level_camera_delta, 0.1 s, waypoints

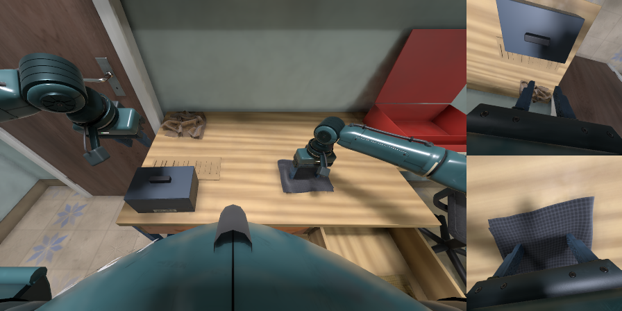R 260 500 346, 0 100 0, -100 0 -6, 85. L -250 301 310, 0 92 40, -100 0 0, 38. Base. Head 0 49. Camera 1296, 0 75 66, 100 0 0

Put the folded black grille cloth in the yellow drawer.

R516501487500498500500 L500500500500499500500 B500500500 E504497
